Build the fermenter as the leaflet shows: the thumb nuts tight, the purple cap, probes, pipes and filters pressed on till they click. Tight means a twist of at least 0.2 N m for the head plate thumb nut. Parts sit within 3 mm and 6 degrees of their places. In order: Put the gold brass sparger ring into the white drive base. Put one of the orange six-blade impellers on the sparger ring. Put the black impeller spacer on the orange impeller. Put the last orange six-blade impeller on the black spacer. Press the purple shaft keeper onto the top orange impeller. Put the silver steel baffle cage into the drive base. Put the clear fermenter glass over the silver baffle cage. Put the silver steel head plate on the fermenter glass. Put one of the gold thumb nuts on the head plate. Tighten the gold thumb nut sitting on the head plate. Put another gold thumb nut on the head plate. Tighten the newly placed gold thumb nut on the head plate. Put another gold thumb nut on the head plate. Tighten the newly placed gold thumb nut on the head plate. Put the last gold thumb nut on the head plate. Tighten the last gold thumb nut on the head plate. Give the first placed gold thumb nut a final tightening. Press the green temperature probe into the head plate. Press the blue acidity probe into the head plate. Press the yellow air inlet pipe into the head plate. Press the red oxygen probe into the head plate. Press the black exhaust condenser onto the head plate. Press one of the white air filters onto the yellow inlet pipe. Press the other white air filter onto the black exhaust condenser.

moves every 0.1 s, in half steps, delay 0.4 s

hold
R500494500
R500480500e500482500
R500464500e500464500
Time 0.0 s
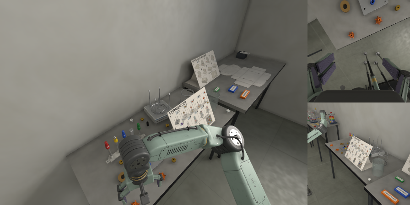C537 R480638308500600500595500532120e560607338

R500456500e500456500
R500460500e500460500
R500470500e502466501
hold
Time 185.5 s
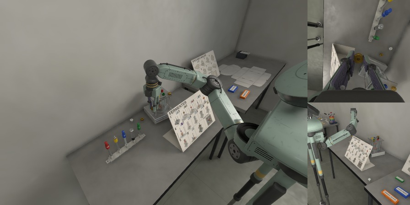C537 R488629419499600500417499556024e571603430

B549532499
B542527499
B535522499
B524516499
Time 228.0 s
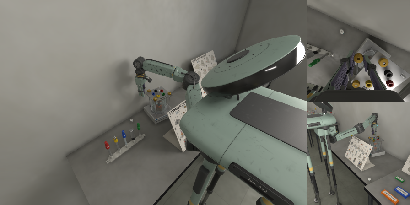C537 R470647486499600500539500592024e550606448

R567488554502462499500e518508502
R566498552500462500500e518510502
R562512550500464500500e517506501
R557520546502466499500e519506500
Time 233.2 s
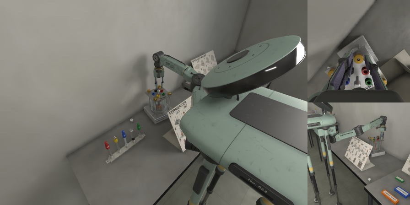C537 R503650513500600500600500503032e562609448

R500500500500388500500
R500500500502388499500e499506503
R498502501502386499500
R500500500500386500500e498504501
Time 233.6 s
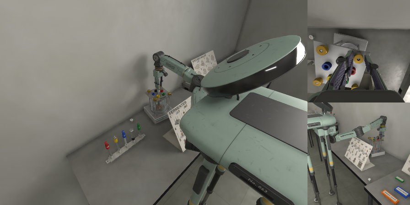C537 R503650513500600500565500576032e562612449

R500500500500386500500
R500500500500390500500
R499500498500388500500e499506503
R500500500500388500500
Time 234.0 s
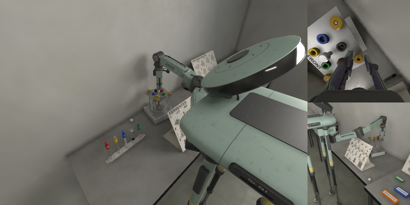C537 R503650513500600500488500599032e562614450

R500498500500386500500e498502501
R500500500500388500500
R500500500502386499500e499506503
R500502500500386500500
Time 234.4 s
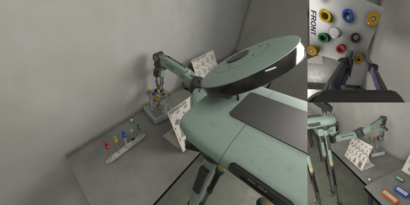C537 R503650513500600500419500559032e562615450

R500502500500404500479e500500500
R500500500500478500500
R500498500500562500500
R500500500500606500500e502496499
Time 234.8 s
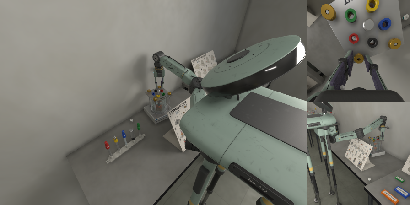C537 R503650513500600500402500479032e562617450

R500500500500614500500
R500500500500612500500e501492497
R500500500500614500500
R500500500500614500500e501492497
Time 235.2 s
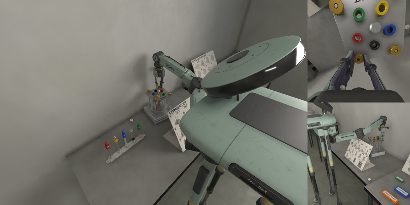C537 R503650513500600500402500482025e562617450

R500500500500610500500
R500500500500612500500e501490497
R500500500500612500500
R500500500500612500500e501490497
